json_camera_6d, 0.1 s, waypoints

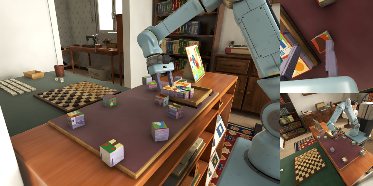R 83 -28 691, 23 97 -2, -84 18 -52, 52. Base. Camera 309, 0 -94 -34
{"arm": {"position": [0.083, -0.028, 0.691], "rotation": [0.500, -0.132, -0.856, -0.836, 0.184, -0.517], "gripper": 0.052}, "base": [0.000, 0.000, 0.000]}

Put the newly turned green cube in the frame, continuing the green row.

{"arm": {"position": [0.079, -0.030, 0.696], "rotation": [0.207, 0.036, -0.978, -0.976, 0.075, -0.204], "gripper": 0.052}, "base": [0.000, 0.000, 0.000]}
